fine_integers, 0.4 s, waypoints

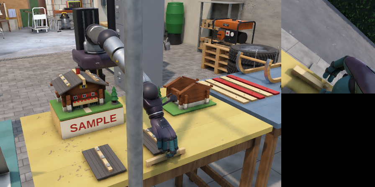R 836 -12 40, 0 0 -100, 100 1 0, 22, tips 15 28 124, 24 66 125, 6 65 125, -10 40 66, -22 40 59. Base. Camera 1502 -489 616, -81 44 -38, 48 88 0
83647,-1225,3964,22051,22344,22,2232,1511,2823,12435,2401,6611,12523,642,6499,12530,-964,3990,6610,-2171,3952,5937,0,0,0

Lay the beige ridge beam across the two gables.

83653,-1244,2633,22051,22343,30,896,1518,3465,12437,2402,5815,12526,641,5659,12533,-967,3983,6611,-2158,3953,5943,-5,12,-1
